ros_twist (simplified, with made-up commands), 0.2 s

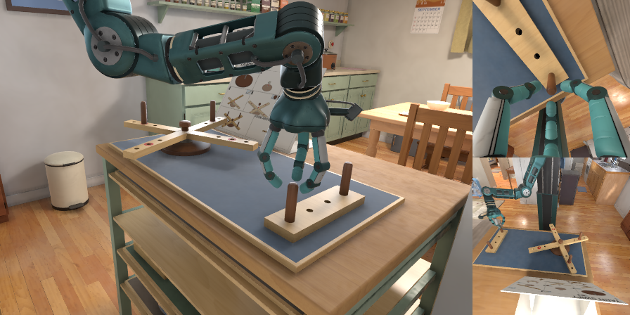R 395 -318 112, -1 0 -100, -87 -49 0, 38, tips 0 -27 152, 23 14 153, -24 14 153. Base. Camera -2 -661 332, 58 74 -34, 79 -61 4

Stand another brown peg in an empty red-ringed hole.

twist: {linear: {x: -0.001, y: 0.001, z: -0.061}, angular: {x: 0.00, y: 0.00, z: 0.00}}
gripper: {position: 0.038}
thumb: {thumb_x: 0.000, thumb_y: 0.000, thumb_z: 0.000}
index: {index_x: 0.000, index_y: 0.000, index_z: 0.000}
middle: {middle_x: 0.000, middle_y: 0.000, middle_z: 0.000}
cmd_vel: {linear: {x: 0.000, y: 0.000}, angular: {z: 0.00}}
